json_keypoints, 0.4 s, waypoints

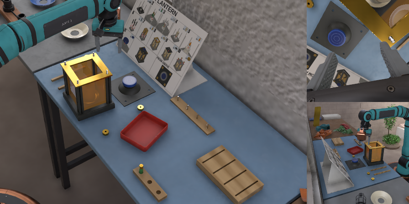R 686 -165 1038, 1 0 -100, -45 89 0, 70. Base. Camera -427 -956 2105, 63 33 -70, 50 -86 4
{"arm": {"points": [685.6, -164.7, 1158.3, 706.4, -205.0, 1038.4, 666.2, -124.6, 1038.1]}, "base": [0.0, 0.0, 0.000]}

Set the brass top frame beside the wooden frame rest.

{"arm": {"points": [621.2, -94.3, 1155.7, 605.9, -136.4, 1035.7, 637.4, -52.2, 1035.8]}, "base": [0.0, -0.1, 0.000]}
